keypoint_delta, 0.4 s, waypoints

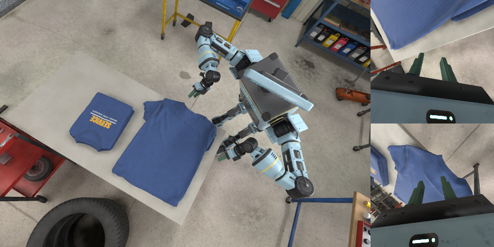R 220 1079 661, -44 88 -18, 81 47 33, 41. L 397 1078 232, -45 87 -18, 80 49 35, 41. Base. Camera 2043, 14 91 38, 99 -15 0

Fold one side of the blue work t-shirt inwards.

R499500500 L499500500 B501511492
